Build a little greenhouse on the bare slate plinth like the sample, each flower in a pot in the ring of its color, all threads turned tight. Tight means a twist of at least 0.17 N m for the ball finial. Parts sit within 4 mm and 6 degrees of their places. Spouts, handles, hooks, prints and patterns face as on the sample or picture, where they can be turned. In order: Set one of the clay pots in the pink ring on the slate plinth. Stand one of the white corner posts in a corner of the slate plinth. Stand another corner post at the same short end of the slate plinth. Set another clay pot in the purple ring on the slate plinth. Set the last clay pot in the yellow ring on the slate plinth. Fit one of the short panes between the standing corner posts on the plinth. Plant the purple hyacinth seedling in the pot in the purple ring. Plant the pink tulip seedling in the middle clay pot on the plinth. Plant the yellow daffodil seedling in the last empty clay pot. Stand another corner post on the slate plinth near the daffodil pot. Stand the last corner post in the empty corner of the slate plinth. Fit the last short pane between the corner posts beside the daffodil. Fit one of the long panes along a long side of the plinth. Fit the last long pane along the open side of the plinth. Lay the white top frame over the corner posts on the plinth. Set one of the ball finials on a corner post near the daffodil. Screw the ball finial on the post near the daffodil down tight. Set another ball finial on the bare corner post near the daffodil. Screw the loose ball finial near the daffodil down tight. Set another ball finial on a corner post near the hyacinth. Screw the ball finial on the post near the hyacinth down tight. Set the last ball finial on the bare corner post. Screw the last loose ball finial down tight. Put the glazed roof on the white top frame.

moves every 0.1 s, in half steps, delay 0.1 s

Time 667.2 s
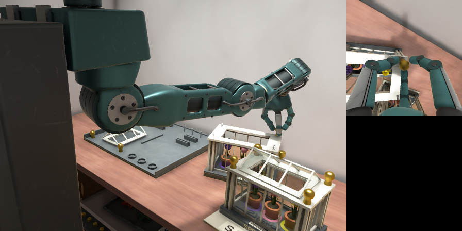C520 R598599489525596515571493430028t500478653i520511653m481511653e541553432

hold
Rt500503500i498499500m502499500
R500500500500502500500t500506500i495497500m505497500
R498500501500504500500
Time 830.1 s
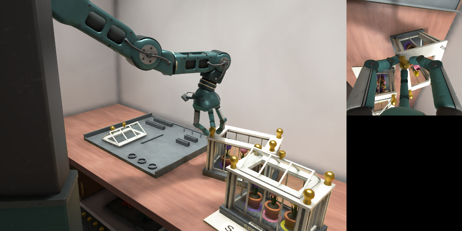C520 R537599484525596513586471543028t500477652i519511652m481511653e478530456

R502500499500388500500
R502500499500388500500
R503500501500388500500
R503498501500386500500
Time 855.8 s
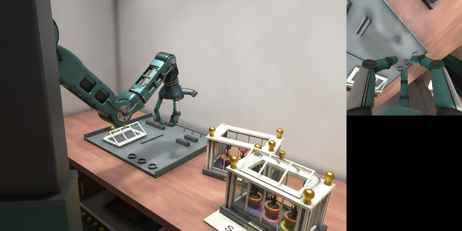C520 R496605517495598482457482412034t500475652i522513653m478513652e455578468

R415516568507474496500
R415518568507474496500
R416518570508474493500
R415518568508474493500
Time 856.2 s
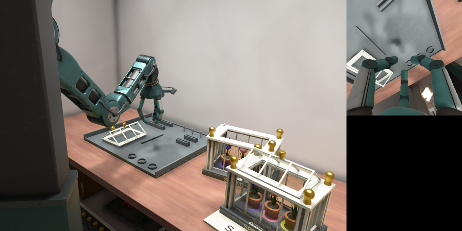C520 R478609531502599486474487404034t500475652i522513653m478513652e444580472

R417518567507474496500
R415518568507474496500
R417516567507474496500
R417516567506474494500
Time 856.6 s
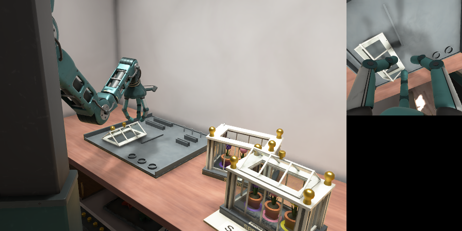C520 R461613546508599492492492401034t500475652i522513653m478513652e435581476

R418516569508474493500
R418520569509474495500
R418524566507476496500
R426532559507478496500
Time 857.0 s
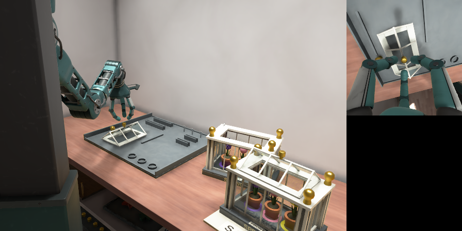C520 R443617560513599498510496401034t500475652i522513653m478513652e427578481

R437538550507480496500
R451538539505484497500
R462532530503488498500
R475524520503492498500
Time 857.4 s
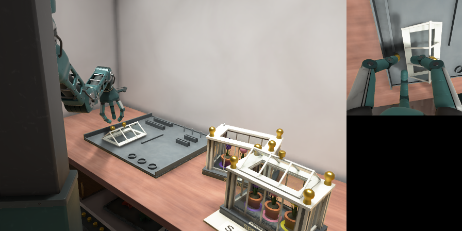C520 R431624570517599503523499403034t500475652i522513653m478513652e420575486

R487516513
R494508506503498501500
R497502502501498502500
hold
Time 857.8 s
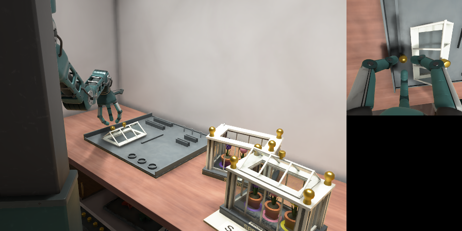C520 R428627573517598505526500404034t500475652i522513653m478513652e419573487

hold
hold
R502512499
R502524499
R502536499
